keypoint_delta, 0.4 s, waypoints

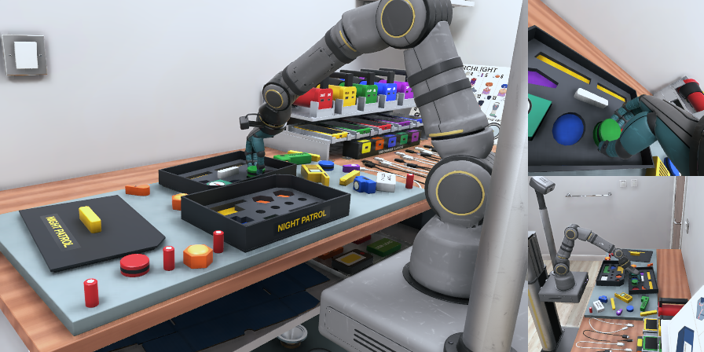R -8 299 1061, 0 100 0, -35 0 94, 34, tips 13 15 105, 18 62 105, 3 62 105. Base. Camera 360, 1 29 96, 100 -4 0

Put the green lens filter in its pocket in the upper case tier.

R500501502492500510503501483t501513498i499492499m500495499 B500500500
